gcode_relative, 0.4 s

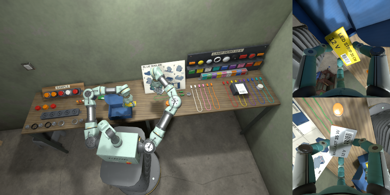R 551 -238 1060, 0 0 -100, -65 76 0, 61, tips 0 -40 146, 35 19 146, -31 18 146. L 430 9 985, 0 0 -100, 99 13 0, 52, tips 0 40 146, 24 -18 145, -25 -18 145. Base. Camera -292 -346 2238, 54 14 -83, 10 -99 -10

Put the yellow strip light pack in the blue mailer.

T1 G91 G1 X0.0 Y0.0 Z0.0 A0.0 B0.0 C0.0 S45.9
T2 G91 G1 X0.0 Y0.0 Z0.0 A0.0 B0.0 C0.0 S37.1
M100 (base) -26.1 61.8 2.0
